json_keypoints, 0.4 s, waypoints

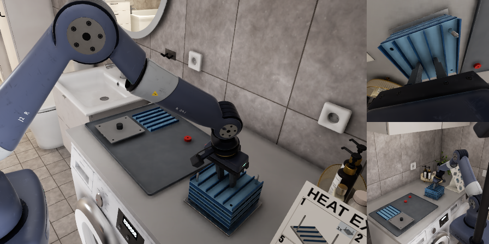R 639 -112 97, 25 8 -96, -30 96 0, 32. Base. Camera 239 -547 618, 42 75 -51, 88 -47 5
{"arm": {"points": [609.0, -121.6, 213.0, 646.7, -137.0, 97.2, 631.4, -87.5, 97.2]}, "base": [0.0, 0.0, 0.000]}

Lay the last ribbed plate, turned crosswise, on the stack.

{"arm": {"points": [609.3, -121.4, 213.2, 649.1, -144.5, 97.3, 629.2, -79.7, 97.4]}}
